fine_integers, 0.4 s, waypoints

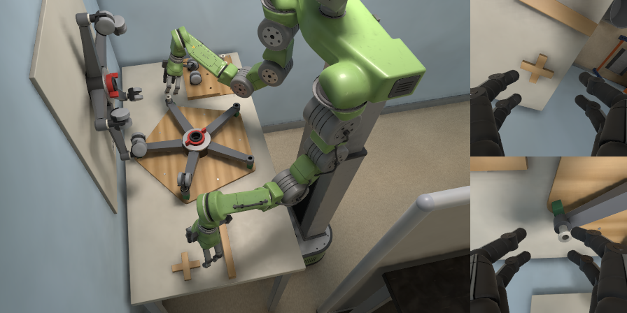R 451 -479 118, 32 0 -95, 7 100 2, 58, tips 19 -36 146, 18 37 146, -18 35 147, -18 -35 147. L 482 301 139, 19 6 -98, -30 95 0, 78, tips 18 47 146, 18 -47 147, -18 -47 146, -18 47 147. Base. Camera 499 719 1259, -16 -54 -82, -96 28 1
45086,-47893,11838,1038,28173,177,5779,1869,-3639,14635,1842,3741,14648,-1842,3492,14655,-1842,-3459,14653,48161,30069,13907,-4496,29071,491,7835,1841,4732,14610,1842,-4703,14652,-1842,-4727,14636,-1842,4740,14663,0,0,0

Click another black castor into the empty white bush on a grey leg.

32571,-58280,9024,1130,28877,-62,6035,1879,-3770,14634,1842,3811,14643,-1842,3766,14646,-1842,-3744,14643,48153,29998,13929,-4499,29084,493,7848,1836,4772,14606,1842,-4780,14650,-1842,-4711,14633,-1842,4743,14651,-1,-14,2
